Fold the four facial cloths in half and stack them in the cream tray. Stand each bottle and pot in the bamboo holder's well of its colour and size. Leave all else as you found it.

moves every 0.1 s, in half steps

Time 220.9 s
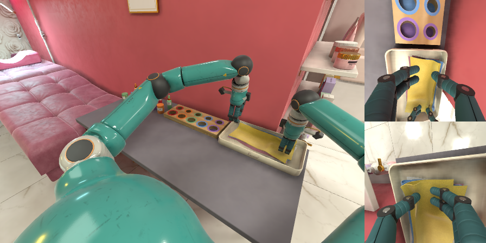C533 R599614375518596522439528426019t500482645i512518647m488517646e597569289 L553596401515597519559476577023t500521646i512481647m488480647e472556392

R500476500500498500500i500499500
R500472500
R500472500500498500500
R501472498500498500500
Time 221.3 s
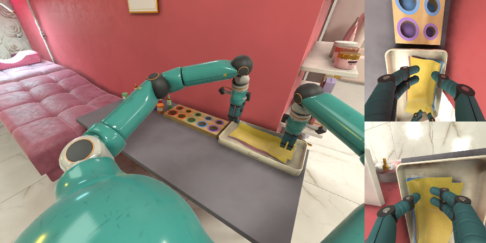C533 R599609375518596522440528425018t500482645i512517647m488517646e597567289 L553596401515597519559476577023t500521646i512481647m488480647e472556392

R502472496500498500500
R502472496500498500500
R502474496500498500500
R502480496500498500500
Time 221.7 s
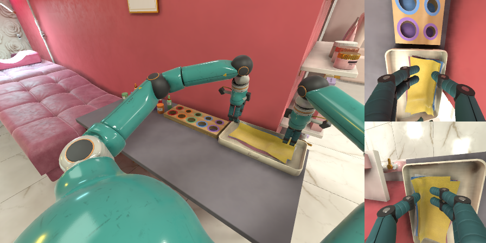C533 R599603374517596522441528424018t500482645i512517647m488517646e596564289 L553596401515597519559476577023t500521646i512481647m488480647e472556392

R502488496
R501494498
hold
hold
R500500500
